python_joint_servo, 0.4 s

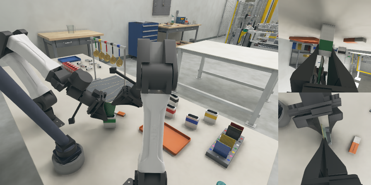R joints 39 20 94 70 52 84, 237 21 129, -43 44 -79, 72 69 0, 1. L joints 67 -27 156 0 106 12, 210 50 51, 55 -58 -60, 73 69 0, 24. Camera -150 -412 498, 70 53 -48, 63 -78 4
right.servo_j([0.679, 0.341, 1.642, 1.228, 0.916, 1.461])
right.gripper.move(0.001)
left.servo_j([1.164, -0.480, 2.724, -0.004, 1.851, 0.211])
left.gripper.move(0.024)

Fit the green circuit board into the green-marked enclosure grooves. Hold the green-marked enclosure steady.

right.servo_j([0.654, 0.345, 1.646, 1.235, 0.901, 1.429])
right.gripper.move(0.000)
left.servo_j([1.163, -0.480, 2.724, -0.005, 1.851, 0.211])
left.gripper.move(0.014)
